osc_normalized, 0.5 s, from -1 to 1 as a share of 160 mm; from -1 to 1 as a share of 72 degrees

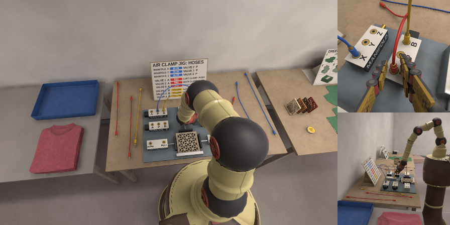R 505 -234 85, 17 -70 -69, -97 -25 1, 28. Base. Camera 44 171 1108, 49 -15 -86, -29 -96 0

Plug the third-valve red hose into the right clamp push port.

[-0.062, 0.261, 0.480, 0.000, -0.001, -0.018, 0.58, 0.000, 0.000, 0.000]
